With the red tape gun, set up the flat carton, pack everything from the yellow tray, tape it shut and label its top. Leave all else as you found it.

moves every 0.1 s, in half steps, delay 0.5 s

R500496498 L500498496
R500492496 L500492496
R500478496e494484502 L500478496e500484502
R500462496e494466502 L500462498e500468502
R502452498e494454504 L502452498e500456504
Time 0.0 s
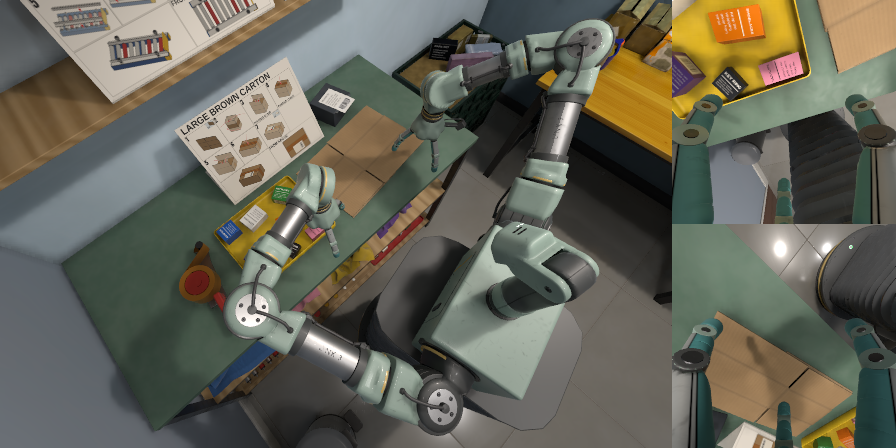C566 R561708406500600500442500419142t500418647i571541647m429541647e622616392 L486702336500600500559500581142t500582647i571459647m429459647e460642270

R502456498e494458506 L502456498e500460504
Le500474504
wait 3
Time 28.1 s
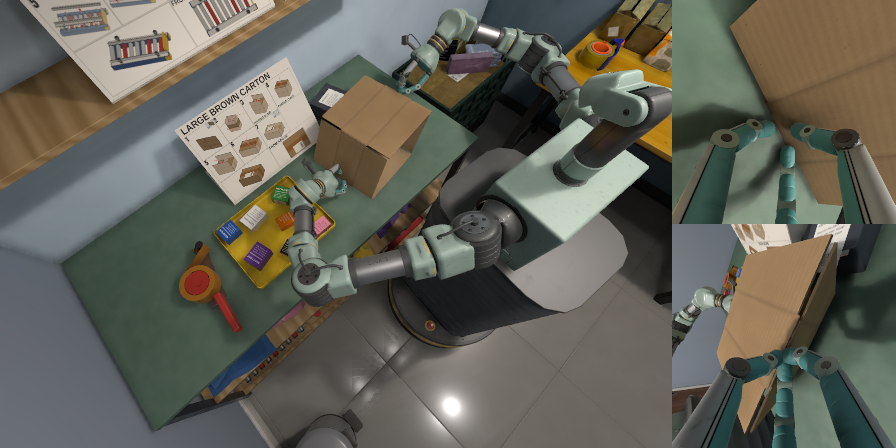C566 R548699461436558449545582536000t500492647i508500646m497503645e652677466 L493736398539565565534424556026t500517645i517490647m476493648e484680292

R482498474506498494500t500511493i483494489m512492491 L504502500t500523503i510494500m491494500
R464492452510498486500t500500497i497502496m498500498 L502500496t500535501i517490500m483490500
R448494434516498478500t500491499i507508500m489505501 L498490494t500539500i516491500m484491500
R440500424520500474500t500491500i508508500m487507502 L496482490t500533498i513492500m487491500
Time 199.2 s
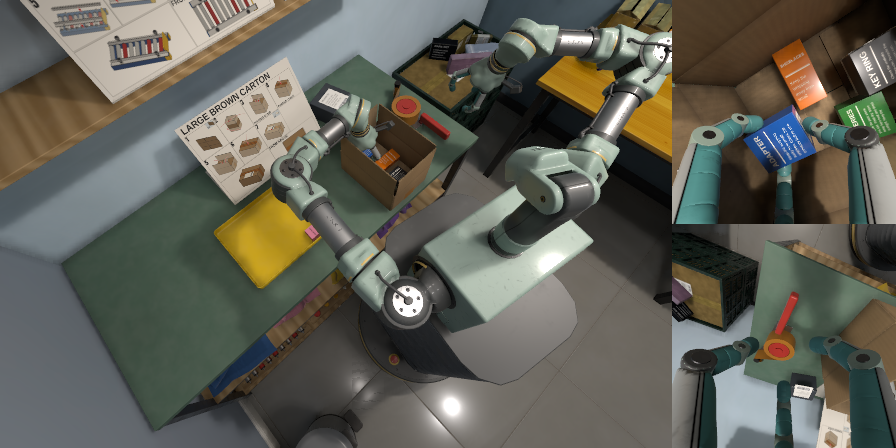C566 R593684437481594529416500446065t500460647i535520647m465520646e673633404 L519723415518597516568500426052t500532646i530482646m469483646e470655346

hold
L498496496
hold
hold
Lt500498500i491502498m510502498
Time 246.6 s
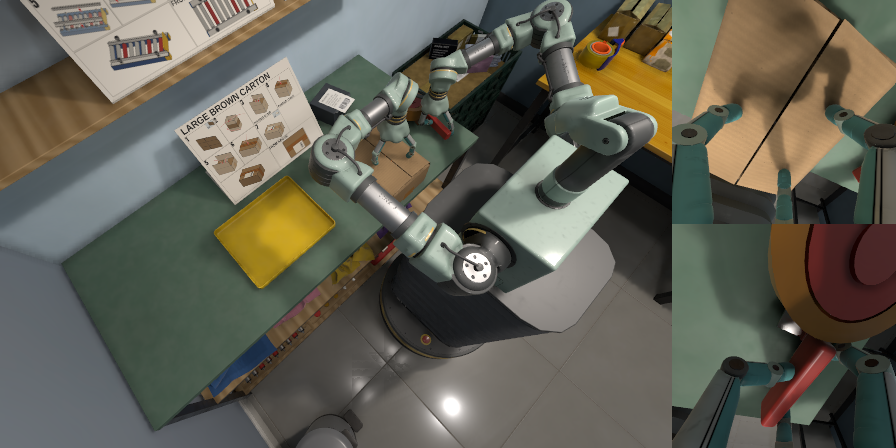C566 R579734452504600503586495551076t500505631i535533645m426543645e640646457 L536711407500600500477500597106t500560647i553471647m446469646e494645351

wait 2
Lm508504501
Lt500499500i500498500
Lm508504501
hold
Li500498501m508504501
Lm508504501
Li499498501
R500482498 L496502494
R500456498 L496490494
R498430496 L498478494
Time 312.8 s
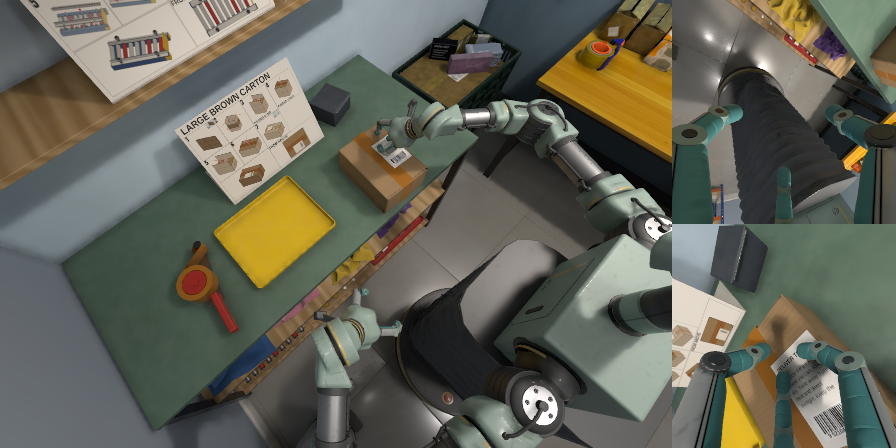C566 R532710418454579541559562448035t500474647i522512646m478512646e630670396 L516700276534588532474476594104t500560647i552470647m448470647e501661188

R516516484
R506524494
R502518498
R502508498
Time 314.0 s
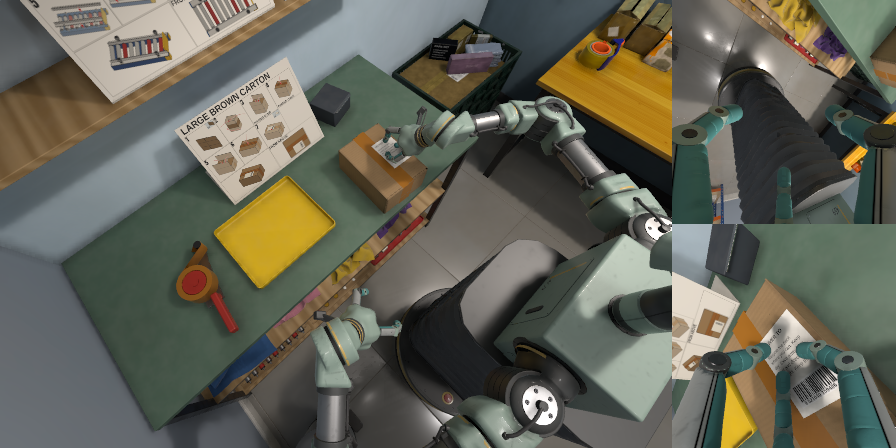C566 R538710410454579541559562448034t500474647i522512646m478512646e635669397 L516700276534588532474476594104t500560647i552470647m448470647e501661188

R504518500
R504508500
R504496500
R502484500i500503501
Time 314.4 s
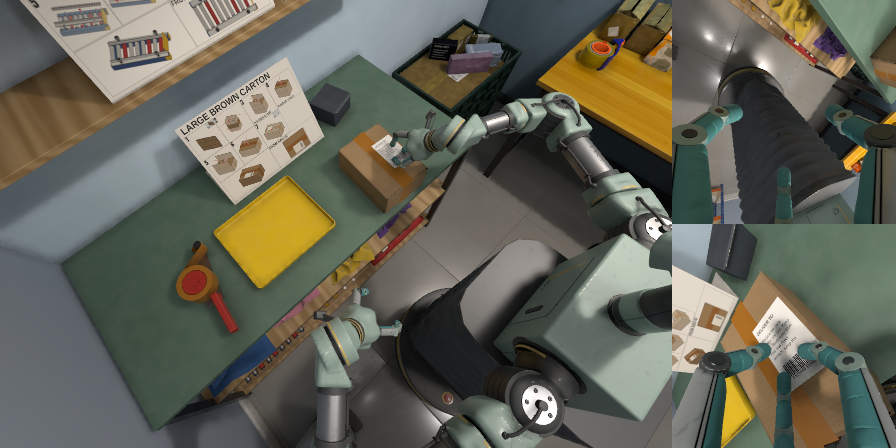C566 R544708404453578541559562448036t500474647i522514647m477513647e639667398 L516700276534588532474476594104t500560647i552470647m448470647e501661188

R502482500m500503501
Ri501503500m500503500
Ri501500500m499501500
hold
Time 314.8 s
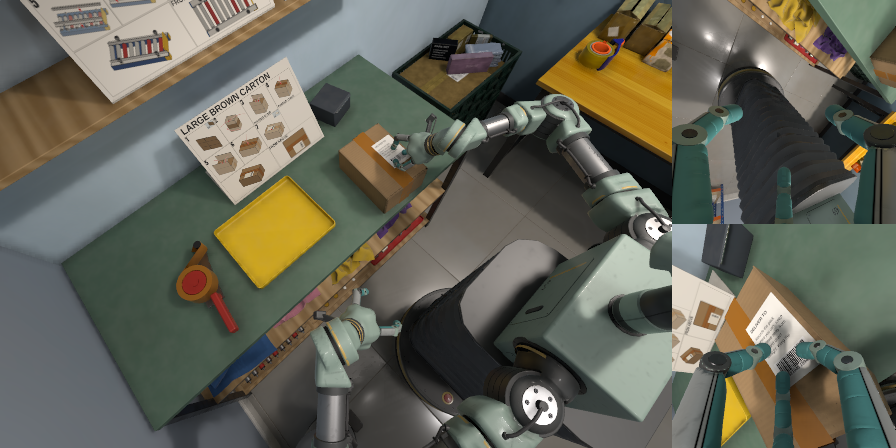C566 R544710403453578541559562448034t500474647i522511646m478511646e639669398 L516700276534588532474476594104t500560647i552470647m448470647e501661188

R504496500i500499500m500499500
Rm500499500
R506492498t500496500i503502500m497501500
R520464480t500488500i510506500m489506500
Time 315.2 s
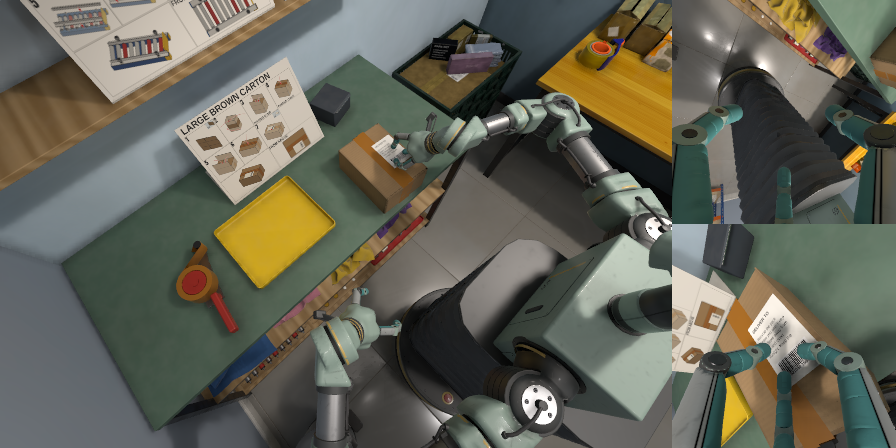C566 R544709403454579541559562448035t500474647i522514647m478513647e639668398 L516700276534588532474477594104t500560647i552470647m448470647e501661188

R536432460t500481500i516509500m484509500
R550404442
R558392434
R560390430
R558394434
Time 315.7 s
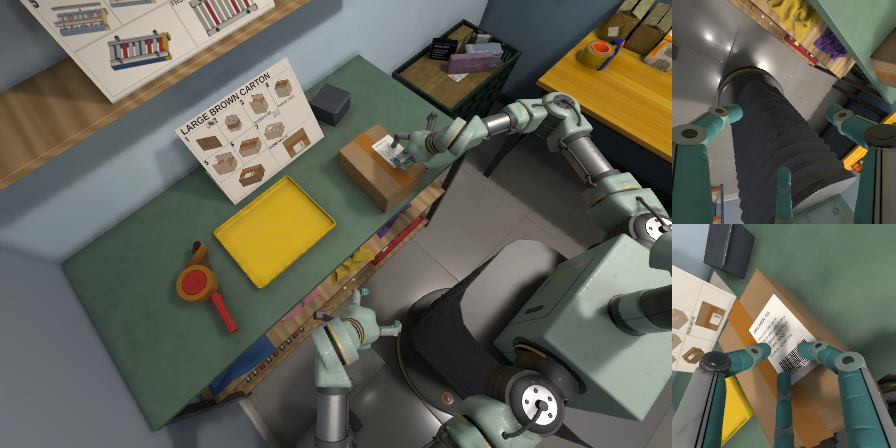C566 R544708403454579541559562448037t500474647i523513647m477513647e639667398 L516700276534588532474476594104t500560647i552470647m448470647e501661188

R544422450
hold
R512480488500500498500
hold
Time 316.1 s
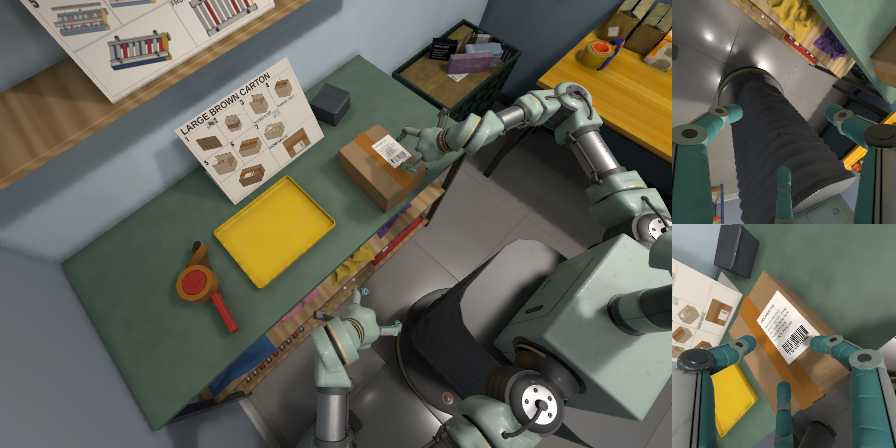C566 R550697396453578541559562448071t500455647i538522647m462522647e642658399 L516700276534588532474476594104t500560647i552470647m448470647e501661188

hold
hold
hold
hold
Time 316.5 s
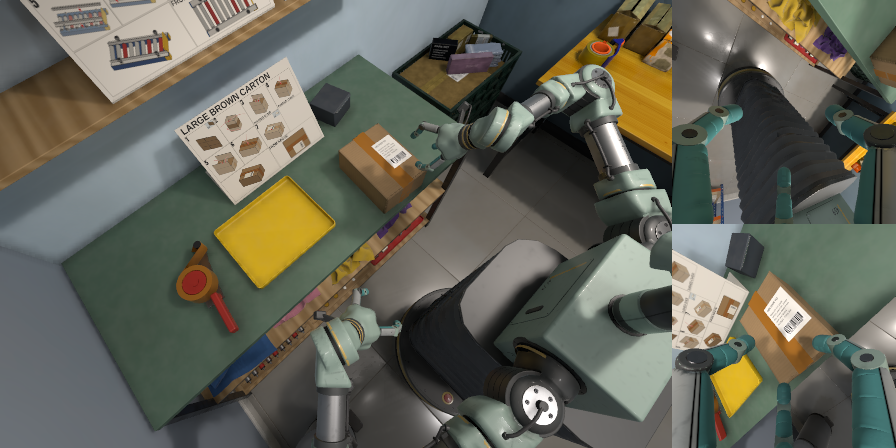C566 R557684388453578541559562448073t500455647i539522647m461522647e645646398 L516700276534588532474476594104t500560647i552470647m448470647e501661188

hold
hold
hold
R504498500
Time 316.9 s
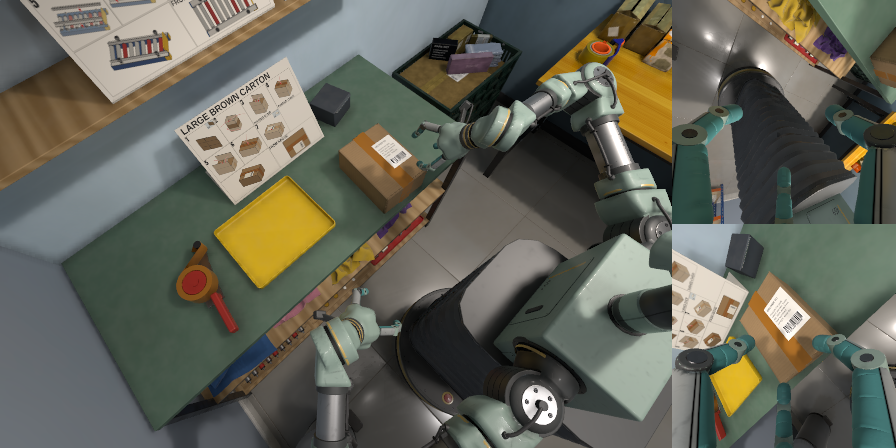C566 R557683387454579541559562448073t500455647i539522647m461522647e645645398 L516700276534588532474477594104t500560647i552470647m448470647e501661188

hold
hold
hold
hold
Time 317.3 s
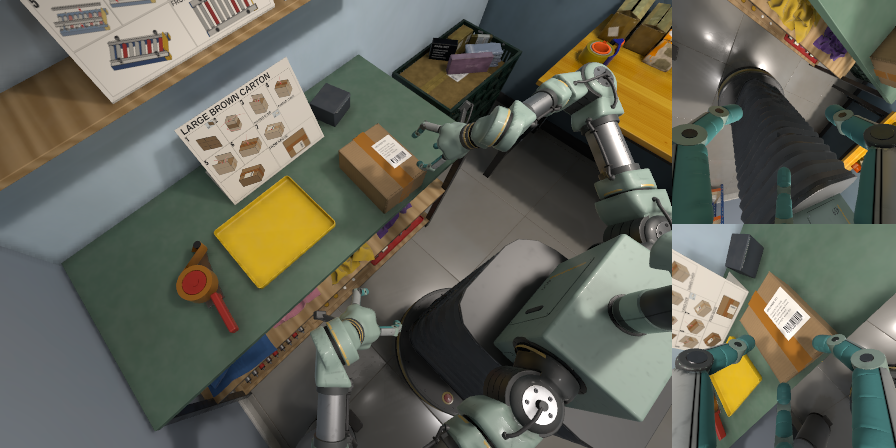C566 R557683387454579541559562448073t500455647i539522647m461522647e645645398 L516700276534588532474476594104t500560647i552470647m448470647e501661188

hold
hold
hold
hold
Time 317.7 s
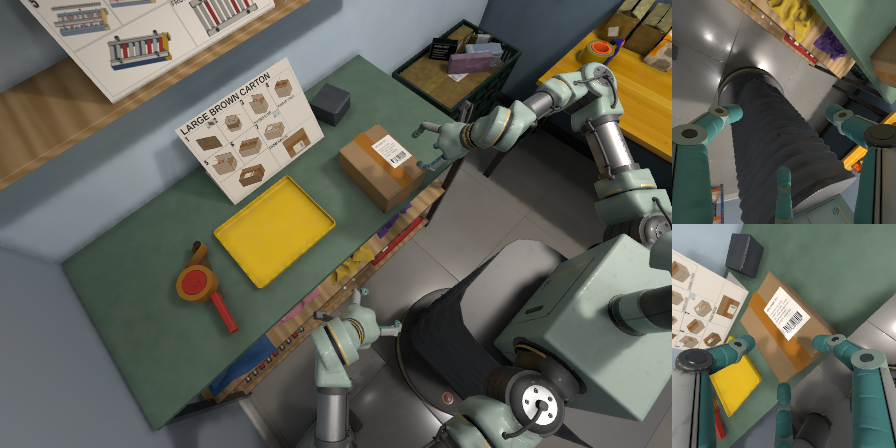C566 R557683387454579541559562448073t500455647i539522647m461522647e645645398 L516700276534588532474476594104t500560647i552470647m448470647e501661188

done
